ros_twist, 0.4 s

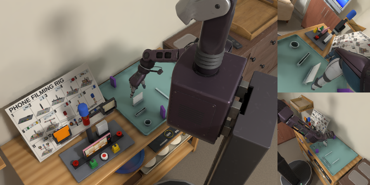R 411 -306 102, 0 0 -100, 35 94 0, 54, tips 13 -6 104, 13 85 105, 6 36 62, -8 34 55, -18 33 50. Base. Camera -37 517 1184, 31 -57 -76, -89 -47 -1

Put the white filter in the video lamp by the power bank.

twist: {linear: {x: 0.003, y: 0.000, z: -0.010}, angular: {x: 0.00, y: 0.00, z: 0.00}}
gripper: {position: 0.054}
thumb: {thumb_x: 0.000, thumb_y: 0.000, thumb_z: 0.000}
index: {index_x: 0.000, index_y: 0.000, index_z: 0.000}
middle: {middle_x: 0.000, middle_y: 0.000, middle_z: 0.000}
ring: {ring_x: 0.000, ring_y: 0.000, ring_z: 0.000}
little: {little_x: 0.000, little_y: 0.000, little_z: 0.000}
cmd_vel: {linear: {x: 0.000, y: 0.000}, angular: {z: 0.000}}
